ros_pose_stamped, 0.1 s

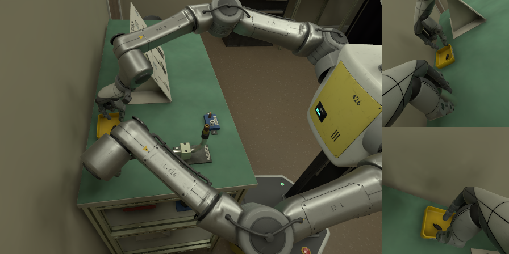R 831 -88 97, -6 0 -100, 97 -23 -6, 14, tips 15 29 134, 16 72 136, 7 47 80, -11 44 71. L 800 104 76, 0 0 -100, -42 91 0, 17, tips 16 -32 134, 26 -65 135, 7 -66 135, -11 -47 60. Base. Camera 638 488 688, -9 -67 -74, -100 5 8
right_pose: {position: {x: 0.8311, y: -0.0883, z: 0.0967}, orientation: {x: -0.784, y: -0.620, z: 0.024, w: 0.016}}
right_gripper: {position: 0.0138}
right_thumb: {thumb_x: 0.0150, thumb_y: 0.0291, thumb_z: 0.1345}
right_index: {index_x: 0.0163, index_y: 0.0717, index_z: 0.1358}
right_middle: {middle_x: 0.0069, middle_y: 0.0465, middle_z: 0.0797}
right_ring: {ring_x: -0.0107, ring_y: 0.0436, ring_z: 0.0713}
left_pose: {position: {x: 0.7995, y: 0.1035, z: 0.0765}, orientation: {x: 0.214, y: -0.977, z: 0.000, w: 0.000}}
left_gripper: {position: 0.0169}
left_thumb: {thumb_x: 0.0155, thumb_y: -0.0322, thumb_z: 0.1341}
left_index: {index_x: 0.0259, index_y: -0.0650, index_z: 0.1353}
left_middle: {middle_x: 0.0069, middle_y: -0.0656, middle_z: 0.1353}
left_ring: {ring_x: -0.0106, ring_y: -0.0467, ring_z: 0.0603}
base: {forward: 0.0000, left: 0.0000, turn_left: 0.000}

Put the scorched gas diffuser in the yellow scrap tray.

right_pose: {position: {x: 0.7795, y: -0.0675, z: 0.1250}, orientation: {x: -0.771, y: -0.632, z: 0.072, w: 0.041}}
right_gripper: {position: 0.0135}
right_thumb: {thumb_x: 0.0152, thumb_y: 0.0290, thumb_z: 0.1345}
right_index: {index_x: 0.0161, index_y: 0.0717, index_z: 0.1356}
right_middle: {middle_x: 0.0068, middle_y: 0.0467, middle_z: 0.0793}
right_ring: {ring_x: -0.0107, ring_y: 0.0436, ring_z: 0.0706}
left_pose: {position: {x: 0.7993, y: 0.1037, z: 0.0768}, orientation: {x: 0.214, y: -0.977, z: 0.000, w: 0.000}}
left_gripper: {position: 0.0017}
left_thumb: {thumb_x: 0.0145, thumb_y: -0.0491, thumb_z: 0.1292}
left_index: {index_x: 0.0235, index_y: -0.0556, index_z: 0.1322}
left_middle: {middle_x: 0.0063, middle_y: -0.0587, middle_z: 0.1322}
left_ring: {ring_x: -0.0106, ring_y: -0.0462, ring_z: 0.0602}
base: {forward: 0.0001, left: 0.0000, turn_left: 0.000}
